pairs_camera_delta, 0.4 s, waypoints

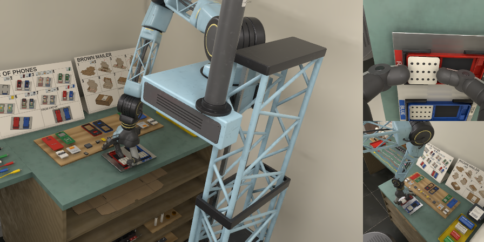R -247 172 1681, -15 84 51, -68 -47 57, 34, tips 0 -30 158, 30 118 163, 0 27 160, -30 117 163. Camera 1022, 13 -86 -49

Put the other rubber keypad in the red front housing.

position x=+0 y=+0 z=+0 grip=+2 thumb thumb_x=+0 thumb_y=-1 thumb_z=+0 index index_x=+0 index_y=+0 index_z=+0 middle middle_x=+0 middle_y=+1 middle_z=+0 ring ring_x=+0 ring_y=+0 ring_z=+0
